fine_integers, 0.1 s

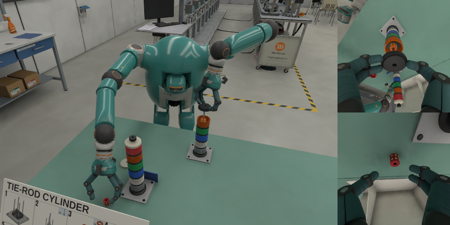R 803 -276 45, 50 -3 -86, 16 99 6, 64, tips 0 -41 141, 12 40 142, -12 40 142. L 515 111 260, 14 -17 -98, 86 50 4, 46, tips 0 34 132, 12 -29 131, -12 -30 130. Base. Camera 1316 -42 746, -84 0 -54, 0 100 1
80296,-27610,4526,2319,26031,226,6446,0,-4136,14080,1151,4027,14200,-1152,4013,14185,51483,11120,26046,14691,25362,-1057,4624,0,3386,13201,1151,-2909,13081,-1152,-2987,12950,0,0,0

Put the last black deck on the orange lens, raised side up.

80300,-27612,4522,2320,26030,228,6469,0,-4141,14157,1152,4038,14229,-1151,3967,14185,51470,11174,23642,14693,25368,-1072,3122,0,2549,12923,1152,-2603,12997,-1152,-2130,12602,-2,0,0
